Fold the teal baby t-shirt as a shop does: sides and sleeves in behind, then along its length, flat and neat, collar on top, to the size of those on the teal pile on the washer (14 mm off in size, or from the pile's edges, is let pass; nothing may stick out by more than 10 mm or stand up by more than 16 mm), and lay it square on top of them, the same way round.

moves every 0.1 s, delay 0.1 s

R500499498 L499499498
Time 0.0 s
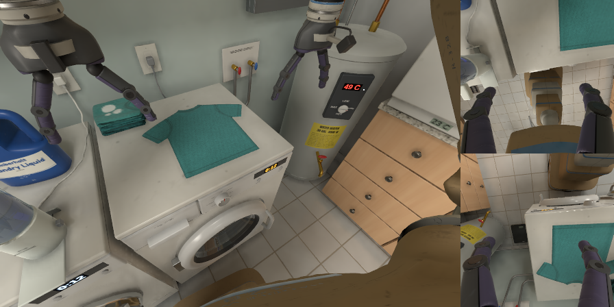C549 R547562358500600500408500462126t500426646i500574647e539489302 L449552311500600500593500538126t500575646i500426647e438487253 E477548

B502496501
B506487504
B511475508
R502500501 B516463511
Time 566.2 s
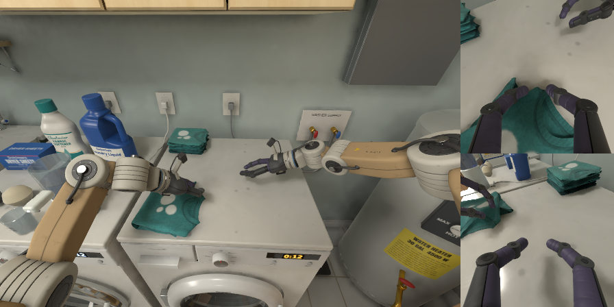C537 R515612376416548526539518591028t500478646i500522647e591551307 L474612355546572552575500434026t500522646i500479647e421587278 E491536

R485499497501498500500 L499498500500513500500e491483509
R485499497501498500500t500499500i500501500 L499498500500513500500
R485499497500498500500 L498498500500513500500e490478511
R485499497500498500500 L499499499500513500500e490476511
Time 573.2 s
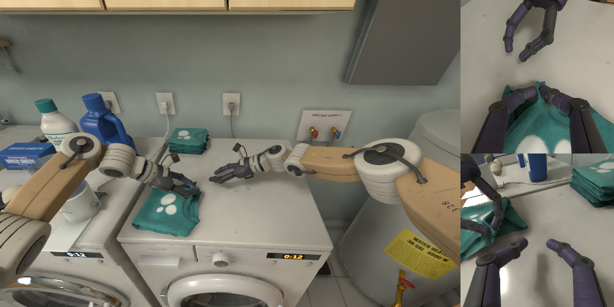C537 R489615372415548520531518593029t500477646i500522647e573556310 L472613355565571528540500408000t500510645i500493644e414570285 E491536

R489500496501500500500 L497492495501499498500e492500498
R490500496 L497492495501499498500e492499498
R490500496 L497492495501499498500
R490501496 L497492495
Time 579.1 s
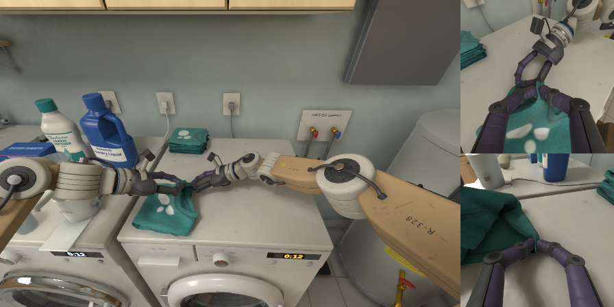C537 R470620368414549517524510596000t500490644i500506643e556562307 L465599347562557554565500424000t500510644i500493644e396583270 E491536

hold
hold
R501496495
R501494492501499501500
R501493491
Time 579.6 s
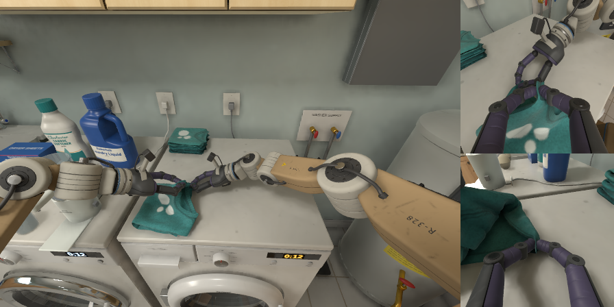C537 R470620367414548517524509597000t500490644i500506643e558561308 L465599347562557554565500424000t500510644i500493644e396583270 E491536

R501494491
R501495492
R500496492
R500497492499498501500
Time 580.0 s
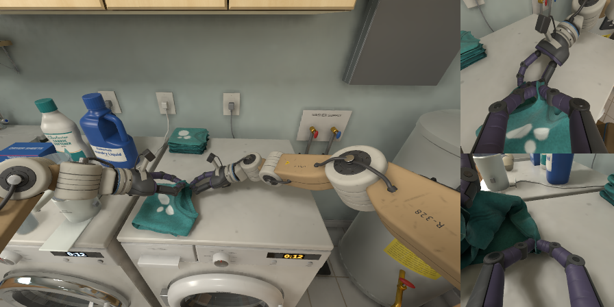C537 R469618364414548517524509597000t500490644i500506643e560558309 L465599347562557554565500424000t500510644i500493644e396583270 E491536

R501497492499497501500
R501497492
R500497493500498500500
R500498492500497500500
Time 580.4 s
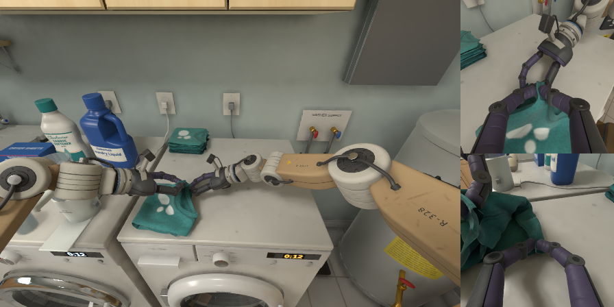C537 R469618362413547513521510597000t500490644i500506643e561558309 L465599347562557554565500424000t500510644i500493644e396583270 E491536

R500498492500497501500
R501498492499497501500
R500498492499497501500
R500499492
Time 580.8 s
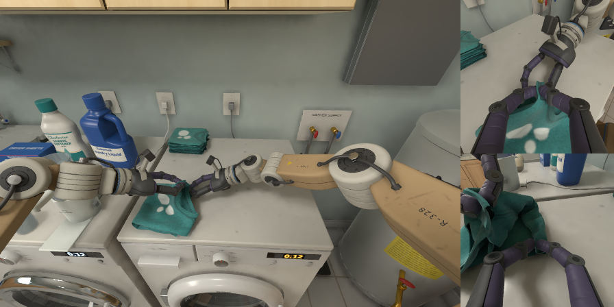C537 R469618359412547509516511598000t500490644i500506643e562558309 L465599347562557554565500424000t500510644i500493644e396583270 E491536

R500500491500498500500
R501500492500497500500
R501500493
R500501492499498501500
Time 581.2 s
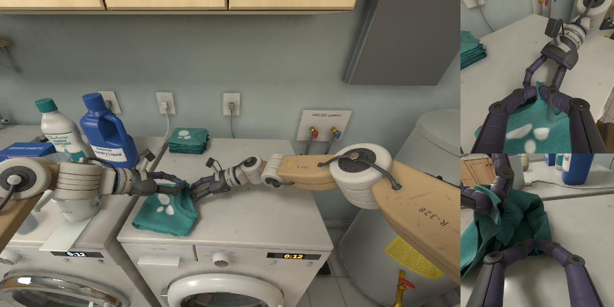C537 R468619356412546507513511598000t500490644i500506643e562558309 L465599347562557554565500424000t500510644i500493644e396583270 E491536

R500501492499498501500
hold
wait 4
R501499499
hold
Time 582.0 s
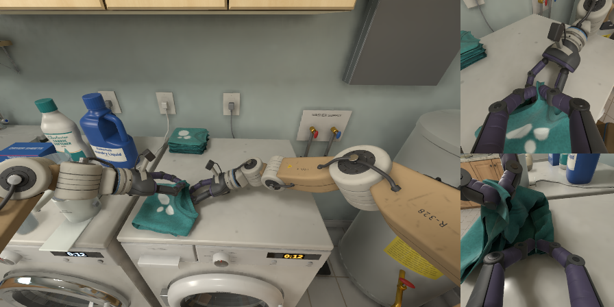C537 R468619354411546505511512599000t500490644i500506643e562559309 L465599347562557554565500424000t500510644i500493644e396583270 E491536

hold
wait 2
R501498497 L498497497501499500500
R501498496 L496495495501498499500
R501498495 L496495494501498498500
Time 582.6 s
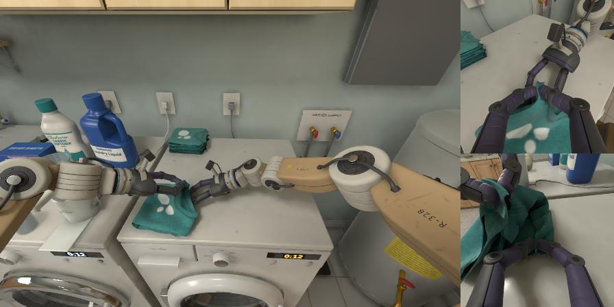C537 R468619354411546504511512599000t500490644i500506643e562559309 L464599347562557554566500425000t500510644i500493644e396583270 E491536

R501498495 L496495494501498498500
R501498495500499499500 L495495494502498499500
R501498495 L495496493502498499500
R501498495 L496497493502498498500
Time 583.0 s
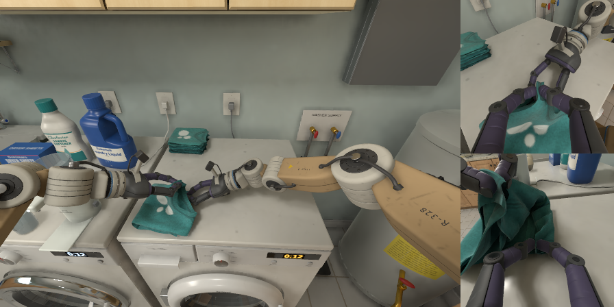C537 R468619353411546504511512599000t500490644i500506643e563558309 L462597345561555557568500427000t500510644i500493644e393585267 E491536

R502498496 L496497493
R502498496 L496498493501499498500
R501499496 L496498493502498498500
R501499496 L496499493
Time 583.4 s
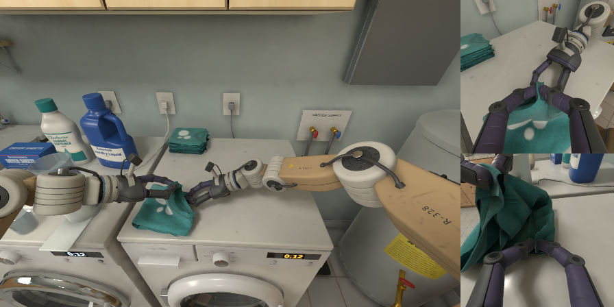C537 R468619352412547504511512599000t500490644i500506643e564557309 L460596343561552559570500428000t500510644i500493644e391587263 E491536

R501499496 L496499493502498499500
R502499496 L497499493502499498500
R502499496 L496499493502499498500
R502499496 L496498493502498498500
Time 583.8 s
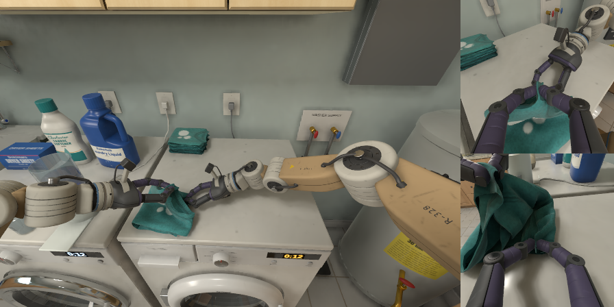C537 R468620351412547504511512599000t500490644i500506643e564557310 L458597340561549562571500430000t500510644i500493644e389589259 E491536

R502499497 L497499493
L498499495501499499500
R501499498
hold
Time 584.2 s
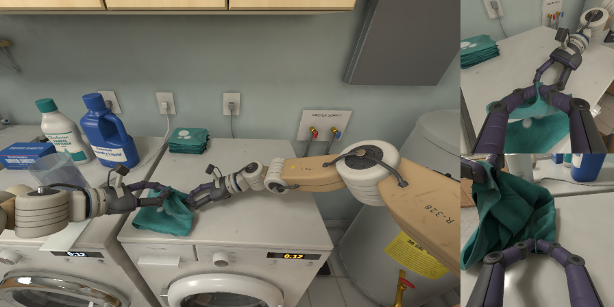C537 R469620350412547504511512599000t500490644i500506643e565557310 L456597338561546565573500432000t500510644i500493644e388591255 E491536

hold
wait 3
L501499500
hold
hold
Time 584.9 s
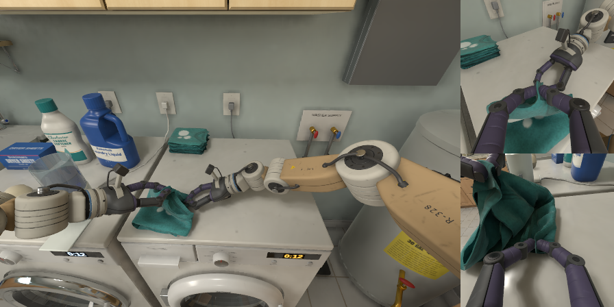C537 R469620350412547504511512599000t500490644i500506643e565557310 L456597339561546565573500432000t500510644i500493644e388591255 E491536

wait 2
R501499499
R502500500500501501500
R502500501
R503499502
R502499502
